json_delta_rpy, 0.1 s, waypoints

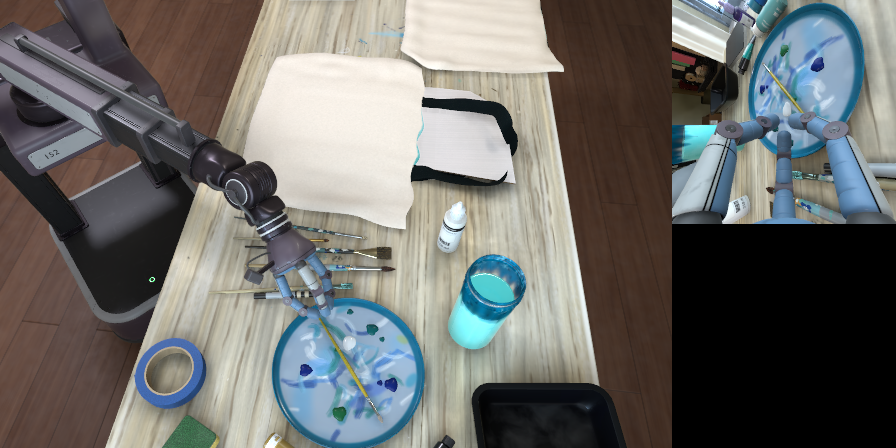R 827 181 65, 81 -3 -58, -58 6 -81, 13, tips 0 -15 146, 13 7 147, -13 8 147. Camera 1132 -1 862, -45 32 -83, 61 79 -2

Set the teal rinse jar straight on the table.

{"arm": {"position": {"x": 18.2, "y": 4.7, "z": 0.3}, "rotation": {"roll": 4.5, "pitch": -0.1, "yaw": 0.0}, "grip": 0.10, "thumb": {"thumb_x": 0.0, "thumb_y": 0.2, "thumb_z": -0.3}, "index": {"index_x": 0.8, "index_y": 0.3, "index_z": 0.0}, "middle": {"middle_x": -0.7, "middle_y": 0.2, "middle_z": 0.0}}}
